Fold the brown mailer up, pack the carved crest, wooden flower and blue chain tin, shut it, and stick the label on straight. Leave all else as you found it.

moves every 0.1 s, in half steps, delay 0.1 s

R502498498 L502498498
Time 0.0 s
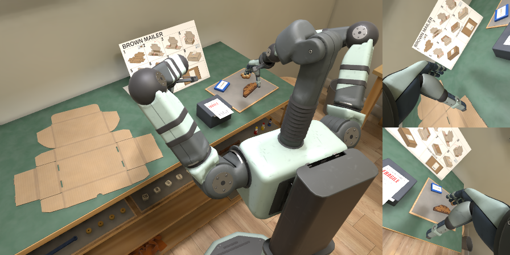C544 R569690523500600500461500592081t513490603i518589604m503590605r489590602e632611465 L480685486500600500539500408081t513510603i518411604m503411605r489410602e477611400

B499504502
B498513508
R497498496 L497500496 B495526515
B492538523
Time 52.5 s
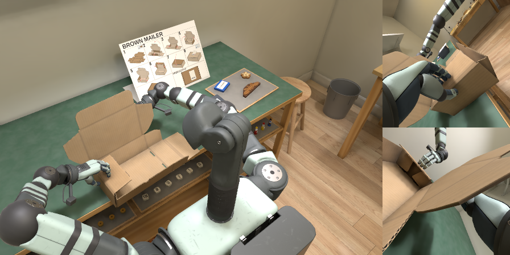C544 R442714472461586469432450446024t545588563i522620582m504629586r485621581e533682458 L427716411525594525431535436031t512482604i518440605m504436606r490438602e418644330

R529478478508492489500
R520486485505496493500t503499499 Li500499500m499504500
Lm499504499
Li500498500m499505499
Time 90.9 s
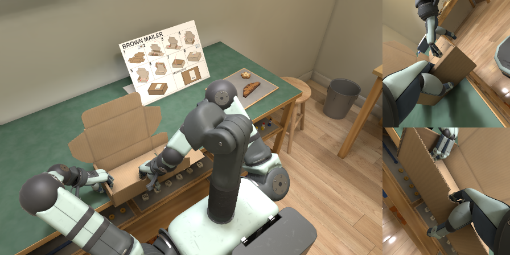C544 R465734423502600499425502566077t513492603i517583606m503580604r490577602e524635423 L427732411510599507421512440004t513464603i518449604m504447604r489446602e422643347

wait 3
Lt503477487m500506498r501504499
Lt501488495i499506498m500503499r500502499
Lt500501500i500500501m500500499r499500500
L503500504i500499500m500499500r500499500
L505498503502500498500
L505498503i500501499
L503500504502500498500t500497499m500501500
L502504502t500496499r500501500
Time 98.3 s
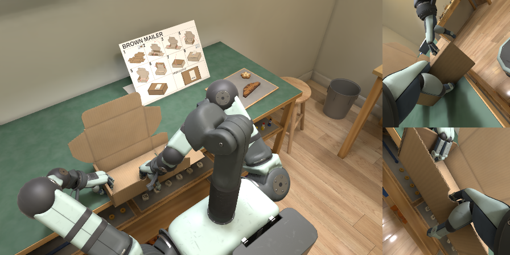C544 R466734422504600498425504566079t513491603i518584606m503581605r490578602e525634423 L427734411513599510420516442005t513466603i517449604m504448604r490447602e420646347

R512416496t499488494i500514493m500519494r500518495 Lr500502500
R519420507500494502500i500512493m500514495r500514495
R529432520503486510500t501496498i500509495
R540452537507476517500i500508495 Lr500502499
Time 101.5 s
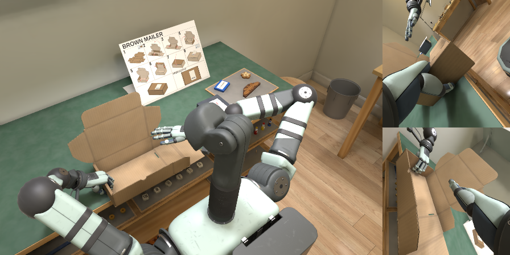C544 R489711446468594507407467518024t548586563i522617586m504629585r485622582e594657447 L427734411512599511420516442005t513466603i517449604m504447604r489447602e420646347

R578530618500468484500
R563526616500470486500
R540522613499472490500
R495514606498478500500
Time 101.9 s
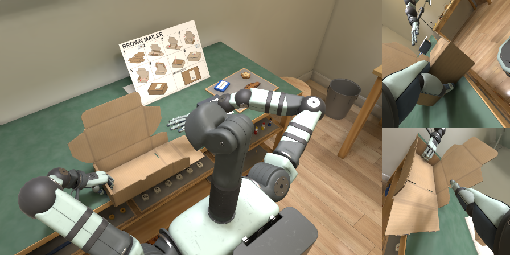C544 R504717470477597500403477498023t546587563i522617586m504629585r485622582e602666447 L427734411512599510420516442005t513466603i517449604m504448604r489448602e420646347

R450506602498482512500
R420500590499486520500
R408500576497486523500
R403500540497484523500
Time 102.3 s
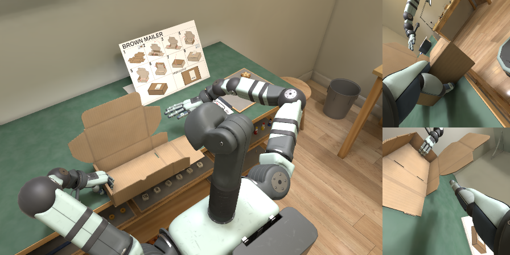C544 R496718491471596495406471484023t546587563i522617586m504629585r485622582e585665455 L427734411512599510420516442005t513466603i517449604m504448604r489448602e420646347

R398504496497482519500
R398504462496480517500
R395504442494476517500
R398504434494476517500
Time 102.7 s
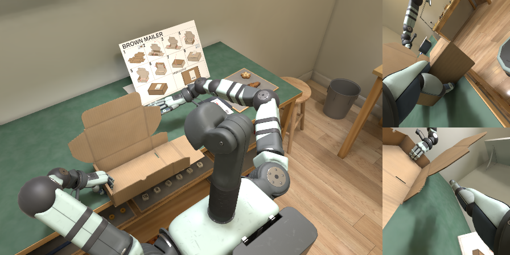C544 R475719492459590487414457472023t546587563i522617586m504629585r485622582e567672461 L427734411512599510420516442005t513466603i517449604m504448604r489448602e420646347

R401504429494476515500
R421490430497476508500
R450472434502476498500
R483462450507482491500
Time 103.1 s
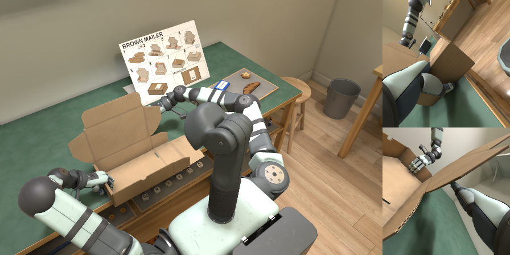C544 R455718477455586475425448459023t546587563i522617586m504629585r485622582e552677462 L427734411512599510420516442005t513466603i517449604m504448604r489448602e420646347

R501468465506488487500
R511480478507492489500e505472493
R514490484505496493500t502500499
R512494488
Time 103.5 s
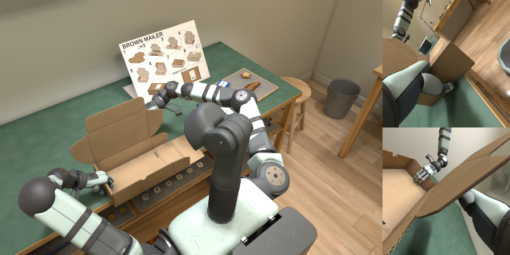C544 R454712468464590475426456449023t545588563i522617586m504629585r485622582e550669460 L427734411512599510420516442005t513466603i517449604m504447604r489448602e420646347

hold
Rt503499499
Rt504499499
hold
L499528496t501489496i500504499r500501500
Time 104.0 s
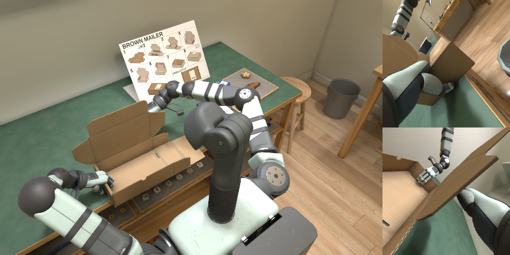C544 R455711467465591476426458448023t545588562i522617585m504629585r485622582e552668460 L427734411512599511420516442005t513466603i517449604m504447604r489447602e420646347

Rt504499500 L499528494t501491497i500503499m500499500
Lt500493497i500502499
Lt500494498
Rt504498500 L499530494
Ri501503497 L499534494t500495499i500502500
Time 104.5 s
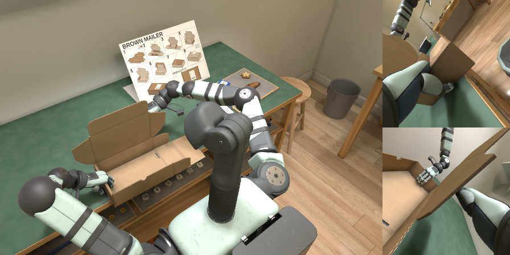C544 R455711467465591476425458449023t546588562i522617585m504629585r485622582e552668460 L427734411512599510420516442006t513466603i518448604m504446604r489447602e420646347

Lm500499500
Rt503499500 Li500501500
Ri500502497 Lt500495498
Ri500502497
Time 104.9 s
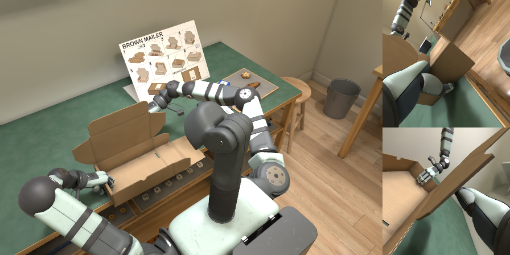C544 R455711467465591476425458449025t547587562i523620583m504629585r485622582e552668460 L427734411512599511420516442007t513467604i518448605m504446604r489447602e420646347

hold
Ri500501498
Ri500502497 L499534492
L499532492t501490497i500504499m500502500
Ri500502497 L499530492t502484493i500508497m500503499r500503499
L499528492t502483493m500503499
Rt502499500 Lm500503499
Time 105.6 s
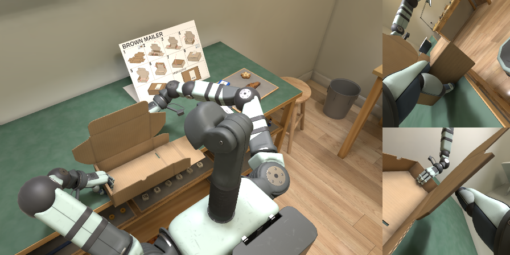C544 R455711467465590476426457449024t547587562i522619583m504629585r485622582e552668460 L427734411512599511420516442006t513466603i518449604m504447604r489447602e420646347

hold
hold
R500504512498502502500
R501512536497508505500
R518522558497514507500t501499500
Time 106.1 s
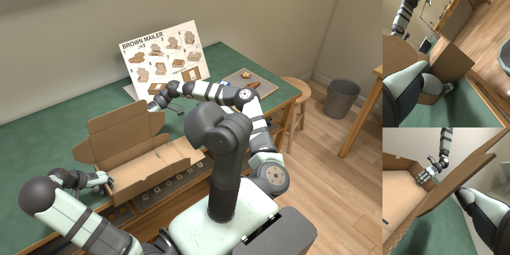C544 R455711469464590476425456450025t548587562i522619584m504629585r485622582e552668460 L427734411512599511420516442005t513466603i518449604m503448604r489447602e420646347

R542528571497518505500t499500500
R570526579500524500500t498501500
R586520581503526493500
R606506560506524487500
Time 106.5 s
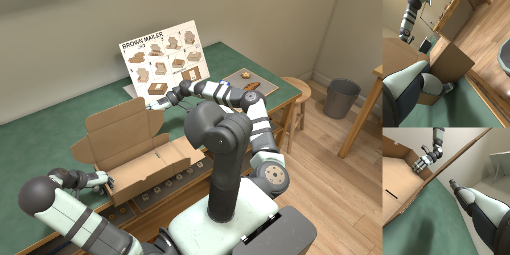C544 R466717484459589481419454462025t547587562i522619584m504629585r485622582e558673462 L427734411512599511420516442005t513466603i518449604m503448604r489447602e420646347

R619492525508518483500
R622484491507512481500
R617484469507510479500e599460460
R599488443505508479500
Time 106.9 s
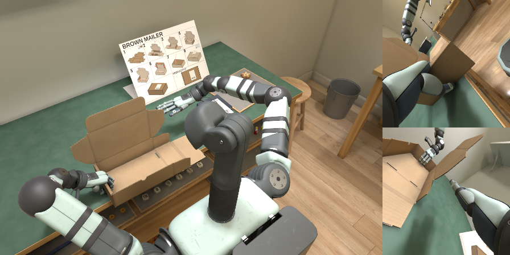C544 R492715489468594490411466471024t547587562i522619584m504629585r485622582e577665458 L427734411512599511420516442005t513466603i518449604m503448604r489447602e420646347

R575492417503506481500
R540494399502500484500
R505496392498496488500
R476500390495492491500
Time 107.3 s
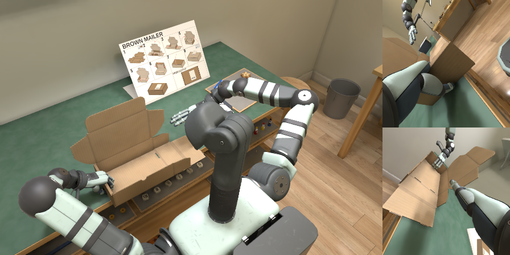C544 R506714471478597493407477472024t547587562i522619584m504629585r485622582e596661448 L427734411512599510420516442005t513466603i518449604m503448604r489447602e420646347

R460502391493490495500
R452504388492488497500
R450504390492488497500
R439506400492488499500
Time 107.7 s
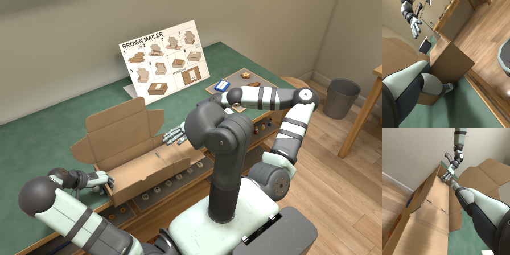C544 R498715448483598487408479467024t547587562i522619584m504629585r485622582e596659447 L427734411512599510420516442005t513466603i518449604m503448604r489447602e420646347

R423510416492490501500
R413514428492490501500
R409516430492488501500e397492527
R409516430490488503500e394500521
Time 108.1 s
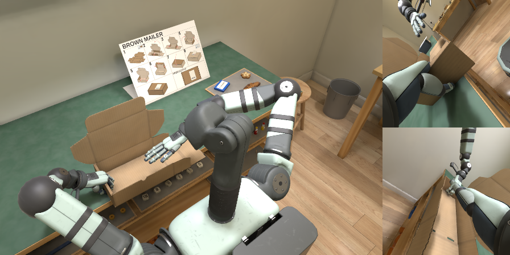C544 R482717430485597481411478461024t547587562i522619584m504629585r485622582e580653451 L427734411512599510420516442005t513466603i518449604m503448604r489447602e420646347

R411516432490490503500e395504513
R414514436492492503500e396506507
R419514439494492503500e401510500
R428514448496494503500e412512494
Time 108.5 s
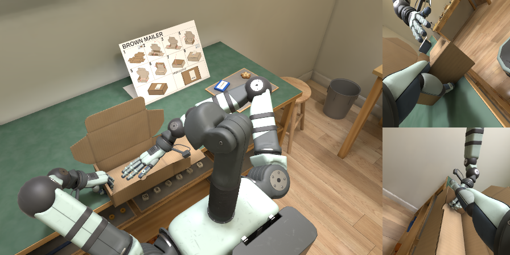C544 R464720415485595474414474456024t547587562i522619584m504629585r485622582e557653454 L427734411512599511420516442005t513466603i518449604m503448604r489447602e420646347

R439514458
R451512467498498502500
R455512468
R466510477
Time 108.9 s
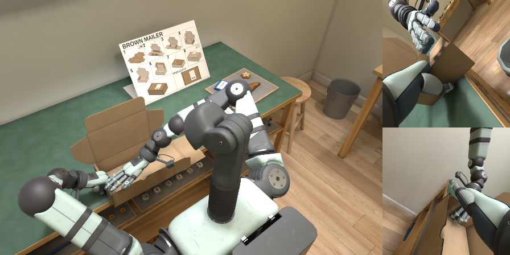C544 R452723406485595472416473454024t547587562i522619584m504629585r485622582e541655452 L427734411512599511420516442005t513466603i518449604m503448604r489447602e420646347

hold
hold
hold
R500502500
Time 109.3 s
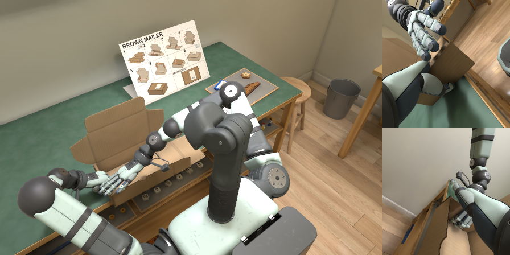C544 R449724404485595472416473454024t547587562i522619584m504629585r485622582e537656451 L427734411512599511420516442005t513466603i518449604m503448604r489447602e420646347

R500510500
R500518500
R498522500
R498522500
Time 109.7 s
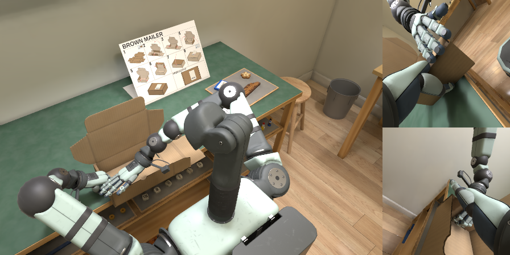C544 R449726404485595472416473454024t547587562i522619584m504629585r485622582e536657451 L427734411512599511420516442005t513466603i518449604m503448604r489447602e420646347

R498522500
R500520500
R500514500
Ri500501499r499500500
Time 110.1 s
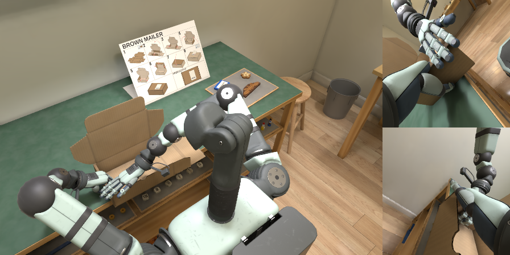C544 R449730404484595472416472454024t547587562i522619583m504629585r486623580e535659452 L427734411512599511420516442005t513466603i518449604m503448604r489447602e420646347

Ri500501498
Ri500501498
Ri500501497r499498502
R500508500r499498503
R500512502i500502497r499497503
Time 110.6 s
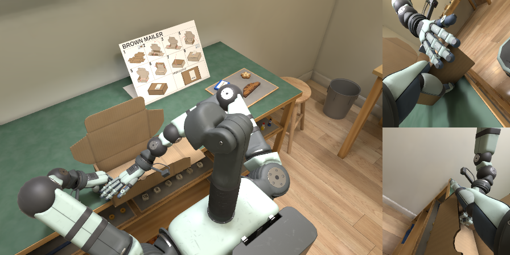C544 R449730404484595472416472454024t547587562i522620583m504629585r485624580e535659452 L427734411512599511420516442005t513466603i518449604m503448604r489447602e420646347

R500514502i500501497r500496504
R500518502i500501497r500495506
R500520500i500501497
R502522502i500500497m499500500r499496504
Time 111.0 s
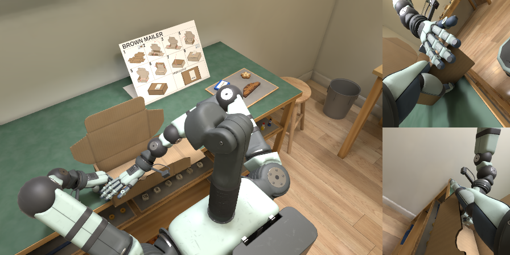C544 R448731404482594472417470454025t547587562i523621581m504629585r486624579e534660452 L427734411512599511420516442005t513466603i518449604m503448604r489447602e420646347

R502520502i499498500r499494506
Ri499499498r498494507
Ri499500500
Ri500501500m499498502r498494507
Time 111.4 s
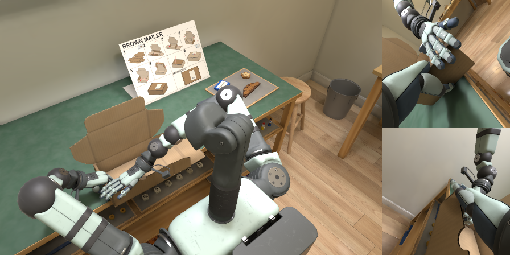C544 R448732404482594472417470454025t547587562i522620580m504631583r486624578e534661453 L427734411512599511420516442005t513466603i518449604m503448604r489447602e420646347

R502510502501502490500i500501500
R505484503508502483500i500500501m499497503r498493508
R509454507515500476500i500499501r497493508
R510438511522498471500i500500501
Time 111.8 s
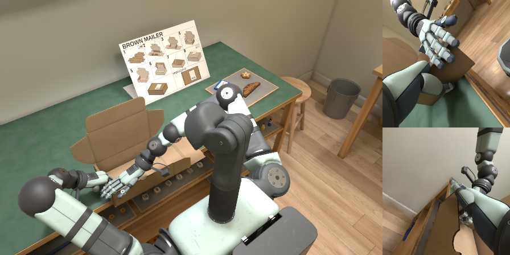C544 R449729405487596475415476453025t547587562i522621580m503628586r485621582e534658451 L427734411512599510420516442005t513466603i518449604m503448604r489447602e420646347

R512438512528498470500m500501500r500498503
R514446514532498467500r501503498e487432437
R514450516531496465500r502504496e478440430
R510458515529494462500m500500499e467450424
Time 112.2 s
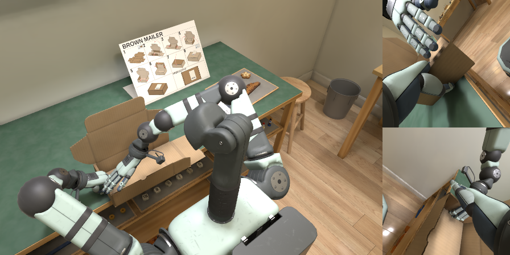C544 R453717408509599496414506450025t547587562i522621581m503629586r484620585e533642439 L427734411512599511420516442005t513466603i518449604m503448604r489447602e420646347

R508462513527494460500m501500500
R506466511524494458500
R504472512523494460500m501500500
R501488506515496476500m500500499
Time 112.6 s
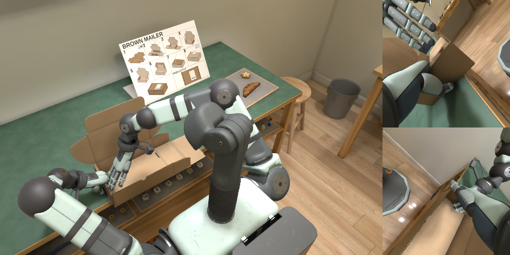C544 R456708412537592515423540451025t547587562i522621581m504628587r485621582e525633423 L427734411512599511420516442005t513466603i518449604m503448604r489447602e420646347

R500508502505498491500
R502520502m499500500
R500522502m500499500
R500522500m500503496
